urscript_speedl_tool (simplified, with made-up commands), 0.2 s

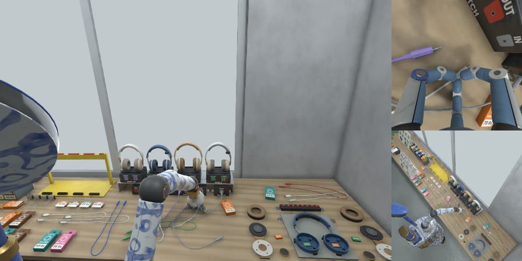R -16 780 938, 13 89 44, 96 -23 18, 9, tips 0 -10 132, 13 8 130, -9 7 132. Base. Camera 784, -1 33 94, 100 4 0

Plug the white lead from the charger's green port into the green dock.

speedl(in_tool([0.008, 0.005, -0.015, 0.00, 0.00, 0.00]), a=5)
rq_move(255)
set_thumb([0.000, 0.000, 0.000])
set_index([-0.002, -0.002, -0.005])
set_middle([0.004, -0.008, -0.007])
set_base([0.000, 0.000, 0.00])
